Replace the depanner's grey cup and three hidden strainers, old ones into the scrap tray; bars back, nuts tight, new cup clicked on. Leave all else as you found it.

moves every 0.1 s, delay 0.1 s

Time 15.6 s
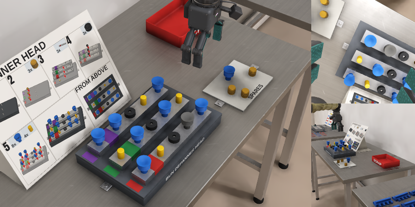C544 R534694489500600500455500411112e654635507

hold
B505500504
B518500514
B532501524
R494503500 B539501529
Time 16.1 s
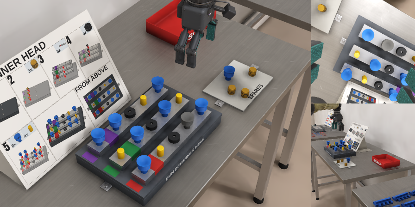C544 R519694486500600500460500408112e641635510

R497501499 B537501527
B527500520
R503498499
hold
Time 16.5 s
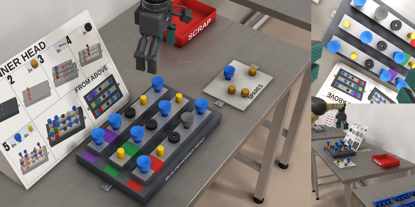C544 R505694483500600500464500407112e622635513

hold
hold
hold
hold
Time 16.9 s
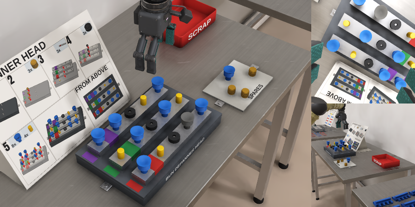C544 R505694483500600500464500407112e622635513

hold
hold
R506506496500491500460
R513513492500480500460
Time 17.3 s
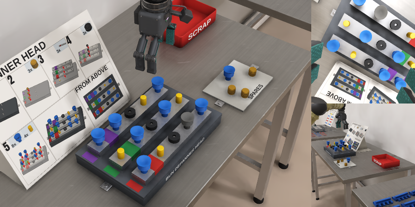C544 R506695482500600500469500405112e623636514

R520522488500468500460e510518520
R526529485500459500460e512524526
R531534483500452500478e514528528
R533534481500449500500e513529526
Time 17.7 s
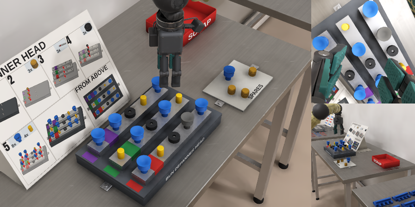C544 R517707476500600500527500404054e628645523

R530533481500452499500e510528523
R526531484500459499500e507524519
R517527489499472499500e504518514
R510523494499485499500e500513509
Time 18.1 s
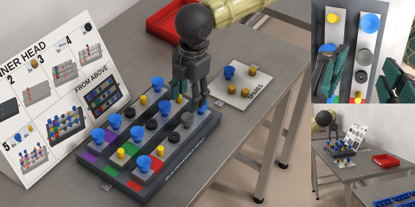C544 R528721470500600500578500437054e631655532

R503513497
R500504499500499500500
hold
hold
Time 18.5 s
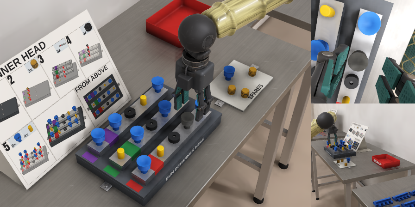C544 R529723469500600500580500440054e631657533

R500500500
R500502500
R496509500500499500500
R492517500500498500500
R493522500
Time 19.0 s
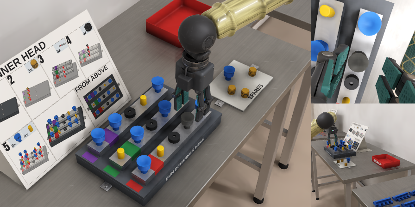C544 R527727470500600500581500441054e629658533

R497523499500499500500
R500519499
R500513499e497507504
R500506500e499505503
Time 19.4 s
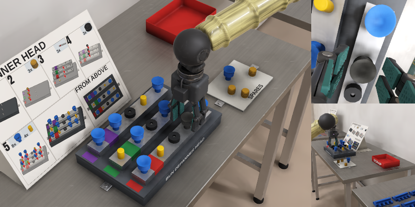C544 R526736469500600500581500442054e627660534

hold
hold
hold
hold
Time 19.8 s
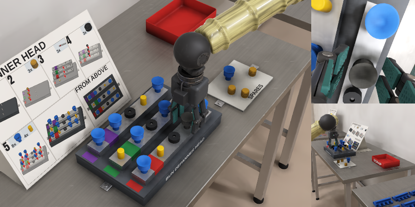C544 R527736470500600500581500442054e627660534

R500500499500500500467
hold
hold
hold
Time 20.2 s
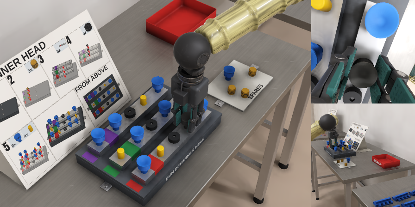C544 R526736469500600500581500442032e627660534

R500498500
R500492500
R500483500
R500471503
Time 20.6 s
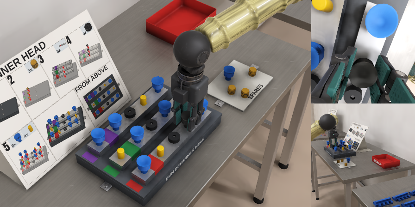C544 R526731470500600500581500442032e628659533

R500466509e510495498
R499474528e514505505
R497489547e517514511
R496499558e517518514
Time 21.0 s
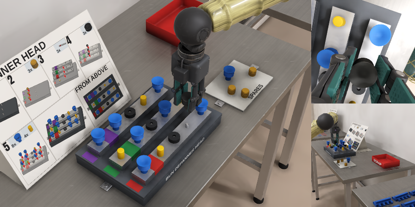C544 R526722481500600499581500442032e634661535

R497504560e516519513
R497505559e513518511
R497505559e512518510
R497505559e510516509
